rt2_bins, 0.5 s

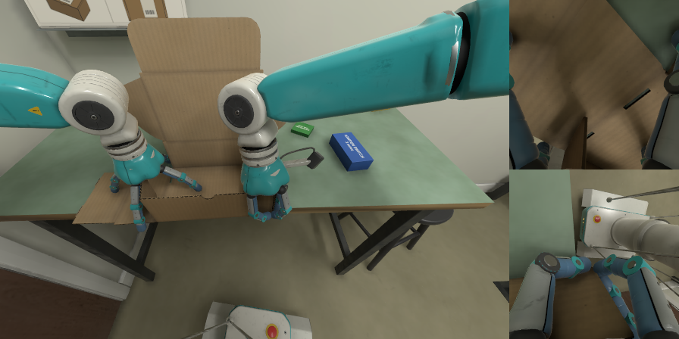R 338 4 811, -22 -21 -95, -81 58 6, 9, tips 0 -14 120, 9 0 118, 0 9 118, -12 0 116. L 363 260 799, 1 0 -100, 99 16 1, 126, tips 0 88 113, 90 0 111, 0 -88 114, -92 0 111. Base. Head 8 48. Camera 151 10 1142, 66 9 -74, 14 -99 0

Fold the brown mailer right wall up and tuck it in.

0 131 132 142 151 116 126 199 128 118 130 141 128 131 128 141 131 117 128 131 128 128 128 128 128 128 0 128 128 128 128 128 128 128 128 128 128 128 128 128 128 128 128 128
